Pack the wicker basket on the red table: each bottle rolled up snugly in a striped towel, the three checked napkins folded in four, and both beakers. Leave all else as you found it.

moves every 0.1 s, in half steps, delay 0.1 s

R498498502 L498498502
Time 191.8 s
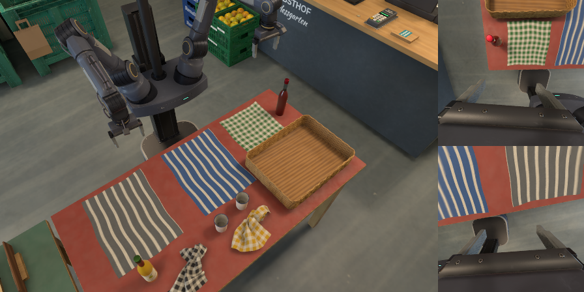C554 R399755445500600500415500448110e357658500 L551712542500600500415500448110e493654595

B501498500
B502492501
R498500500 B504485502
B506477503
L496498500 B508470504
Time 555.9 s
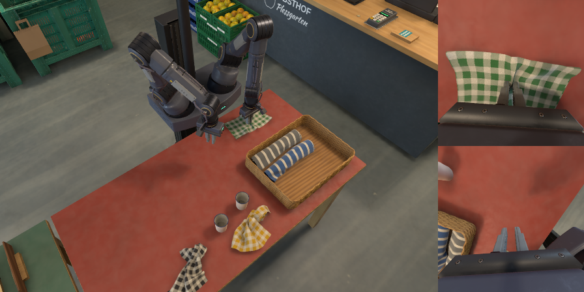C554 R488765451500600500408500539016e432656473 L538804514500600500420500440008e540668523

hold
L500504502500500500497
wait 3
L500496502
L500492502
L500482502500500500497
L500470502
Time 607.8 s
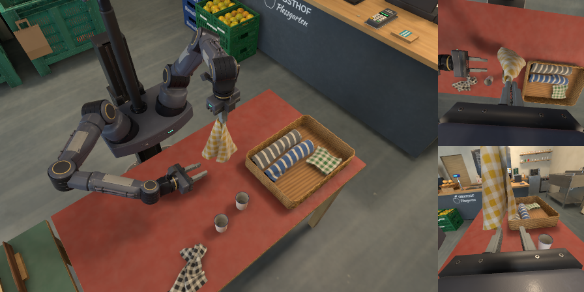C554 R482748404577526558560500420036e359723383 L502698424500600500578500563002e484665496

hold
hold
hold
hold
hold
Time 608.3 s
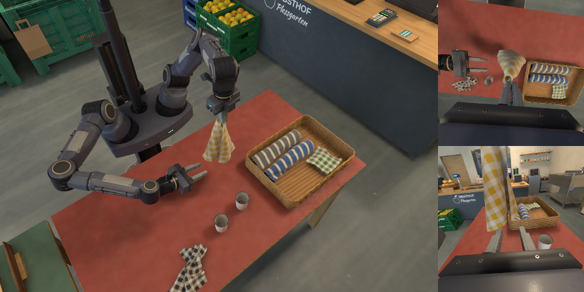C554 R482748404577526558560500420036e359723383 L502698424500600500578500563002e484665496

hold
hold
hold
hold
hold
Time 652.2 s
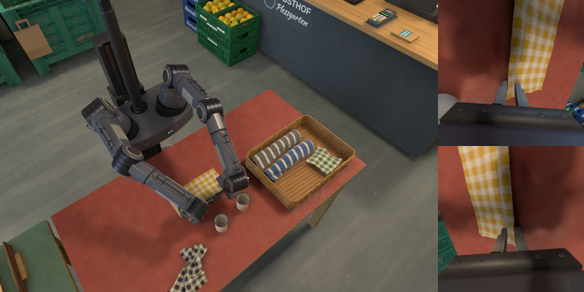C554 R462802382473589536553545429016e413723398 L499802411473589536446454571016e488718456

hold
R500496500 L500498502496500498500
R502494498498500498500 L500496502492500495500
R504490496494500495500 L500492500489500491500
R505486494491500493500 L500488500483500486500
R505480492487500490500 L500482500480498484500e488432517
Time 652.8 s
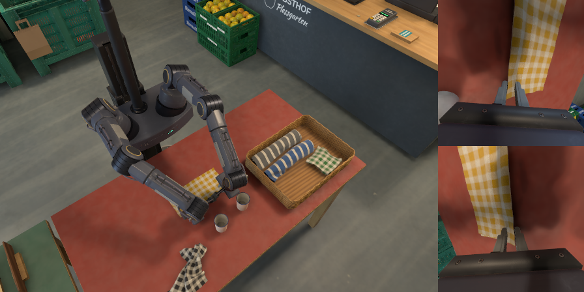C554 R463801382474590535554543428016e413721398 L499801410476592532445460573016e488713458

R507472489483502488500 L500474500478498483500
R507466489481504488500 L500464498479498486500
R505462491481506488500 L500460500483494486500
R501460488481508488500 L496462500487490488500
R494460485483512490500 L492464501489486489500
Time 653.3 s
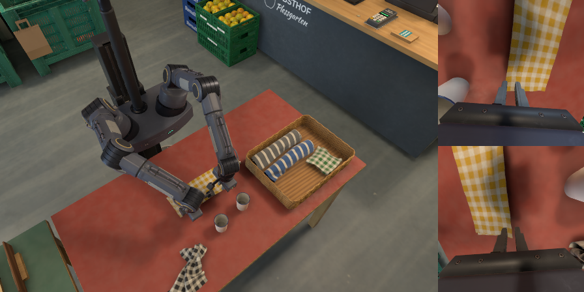C554 R465792378486597519555524420016e405705397 L500793410491599513437484576016e483691465

R486462482487518492500 L488472503491478491500
R482462480487522492500 L484476502493472493500
R476462477487526492500 L482480502495468493500
R474462477489528495500 L480482502495466493500
R473462475491528495500 L478484502495466493500
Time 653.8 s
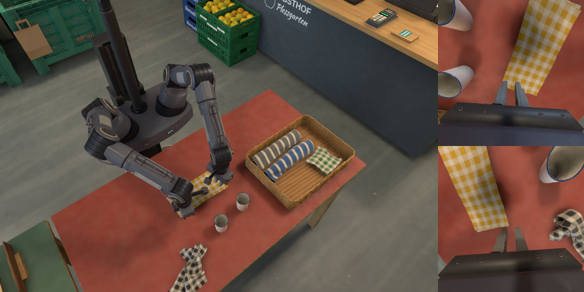C554 R460782372496600507539508408016e395693399 L496786410497600504420495559016e477682469

R474464477490528497500 L479486504496466496500
R472466477492530497500 L477488504498466498500
R474472479494530497500 L480494502498466498500
R474476479496532500500 L478496500498466498500
R476478479498532500500 L480500502500466498500
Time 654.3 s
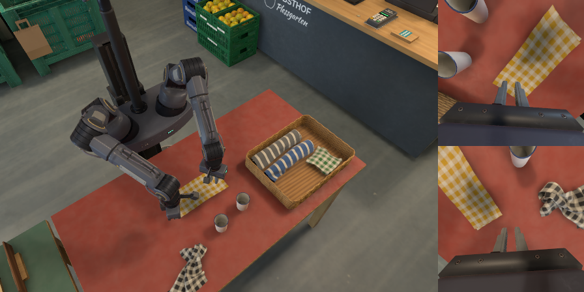C554 R453774365500600501512501401016e389686401 L490784410500600500405499530016e470678469

R476480479500532500500 L480502500500466500500
R474480479500534500500 L478502500500464500500
R474480481500532500500e486498496 L478500500500464500500
R476480481500532500500 L480500502500466500500
R476482481500532502500 L480502502500466500500
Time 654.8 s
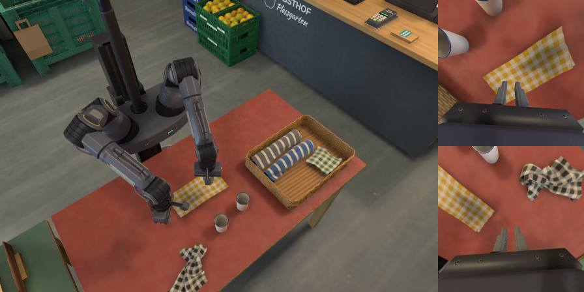C554 R446768359500600501481501402016e385684401 L484784409500600501400500497016e464677468

R476482481500532502500 L480502500500466500500
R474480481500534500500 L478502500498464500500e469502490
R474480481500532500500 L478502500498466500500
R474480479500532500500 L478502500500466500500
R478482481500532500500 L482502500500466500500
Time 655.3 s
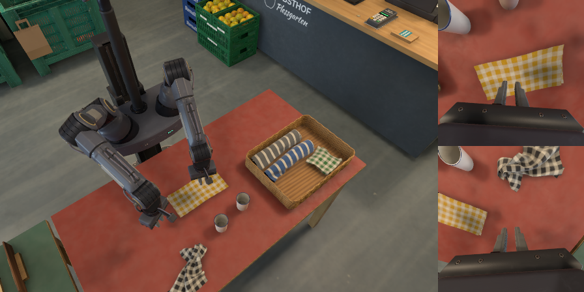C554 R440763353500600501451501413016e382682402 L478785409500600500407500464016e456677466

R478482483500530500500 L482500500500468500500
R481484486500524500500 L484500502500474500500
R487488490500516500500 L490500503500482500500
R492492495498510502500 L494500501500488500500
R496496500498506502500
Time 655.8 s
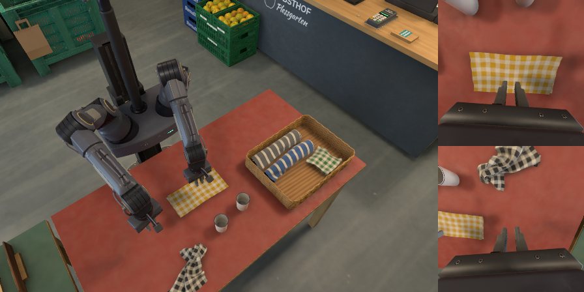C554 R435760349500600501433501426016e381681402 L474786408500600500418500442016e452677465

R500498502500502500500
hold
hold
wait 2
R502498504
hold
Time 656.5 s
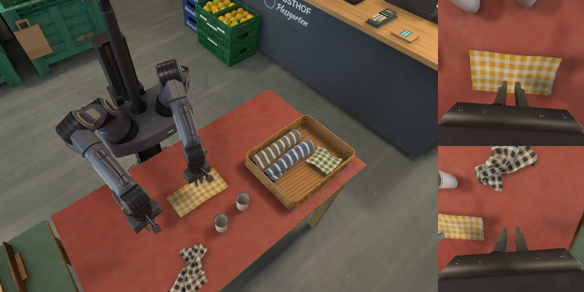C554 R435760348500600501432500427016e381681402 L474786408500600500419500441016e452677465

hold
R500496504
hold
hold
L500504502500500500524
L498510502
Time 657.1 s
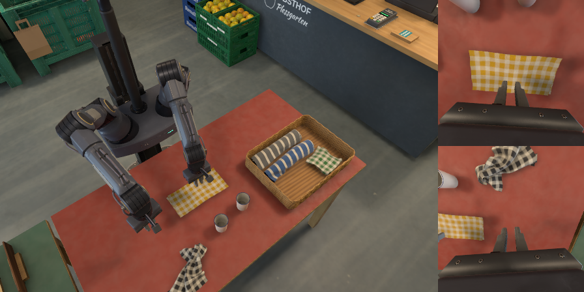C554 R435760349500600501432500427016e381681402 L474786408500600500419500441016e452677465

L498516502
L498522502
L496530502498498500500
L496534502
L496532502
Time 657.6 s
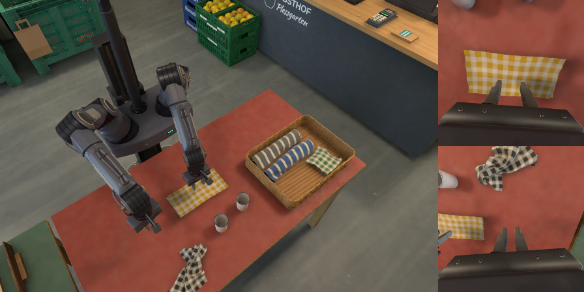C554 R435760349500600501432500427016e381681402 L473792408500600500419500441040e452680462

L498528502
L498518500
L498510500
L498504502
hold
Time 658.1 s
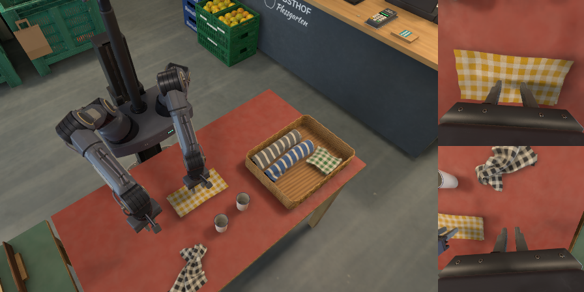C554 R435760349500600501432500427016e381681402 L472798407500600500419500441040e452684459

hold
hold
L500504502
L500510502
L502516502
L502518502
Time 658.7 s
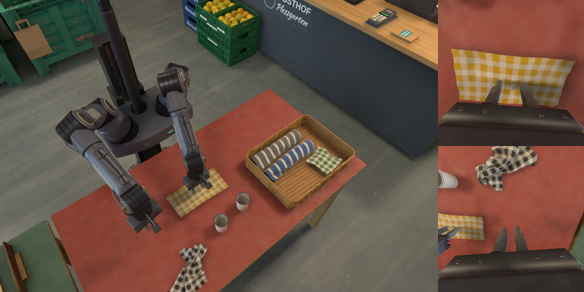C554 R435760349500600501432500427016e381681402 L472800407500600500419500441040e452685459

L500516502
L500512502
hold
hold
hold
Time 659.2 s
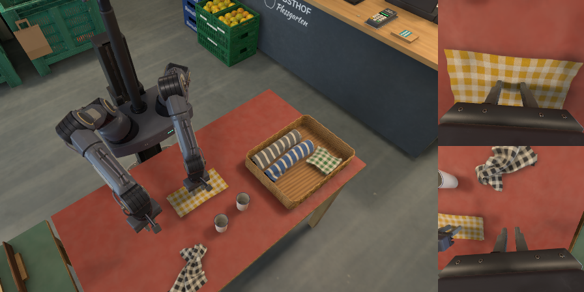C554 R435760349500600501432500427016e381681402 L472804407500600500419500441040e453687457

L502500504
L502504504
L500506502
L500506502
L500508502
hold
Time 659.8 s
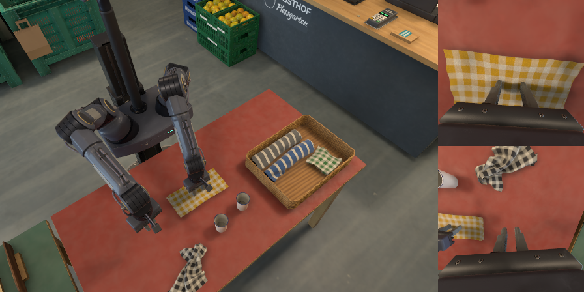C554 R435760349500600501432500427016e381681402 L473804407500600500419500441040e453688457

hold
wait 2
L500506502500500500494
hold
L500506502500500500494
L500506504500500500494
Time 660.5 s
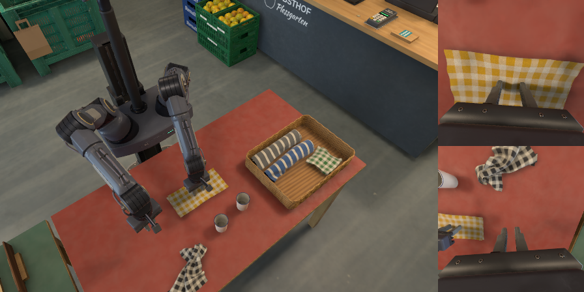C554 R435760349500600501432500427016e381681402 L473804407500600500419500441034e453688457

hold
L500504504500500500494
L500506504
L500506504500500500494
hold
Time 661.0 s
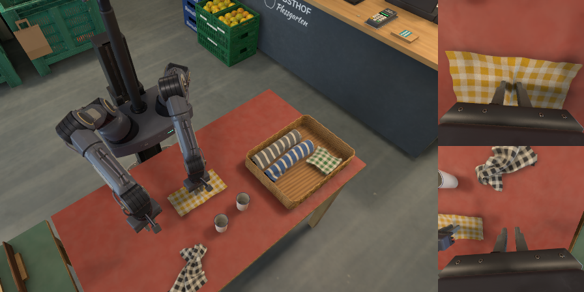C554 R435760349500600501432500427016e381681402 L473804407500600500420500441018e453688457

L500506504500500500494
hold
L500506504500500500496
hold
L500506504500500500497
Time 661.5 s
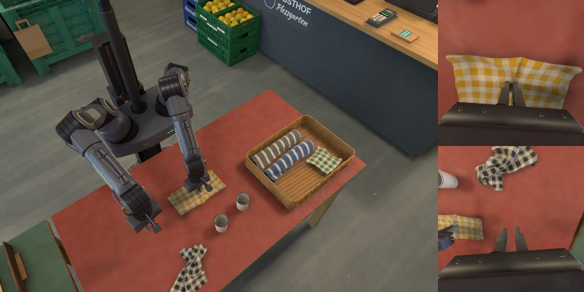C554 R435760349500600501432500427016e381681402 L473804407500600500420500441006e453688457

hold
hold
hold
L500506504500500500497
hold
hold
